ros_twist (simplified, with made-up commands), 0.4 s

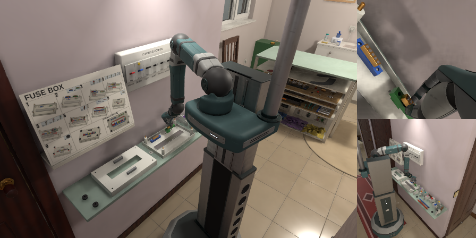R -62 -491 71, -32 -5 -94, 21 -98 -2, 0, tips 16 37 124, 16 56 125, 7 45 63. Base. Camera 630 508 936, -50 -66 -56, -80 59 3

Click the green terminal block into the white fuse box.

twist: {linear: {x: -0.003, y: -0.033, z: -0.036}, angular: {x: -0.06, y: -0.01, z: 0.02}}
gripper: {position: 0.001}
thumb: {thumb_x: 0.000, thumb_y: 0.000, thumb_z: 0.000}
index: {index_x: 0.000, index_y: 0.000, index_z: 0.000}
middle: {middle_x: 0.000, middle_y: 0.000, middle_z: 0.000}
cmd_vel: {linear: {x: 0.000, y: 0.000}, angular: {z: 0.000}}
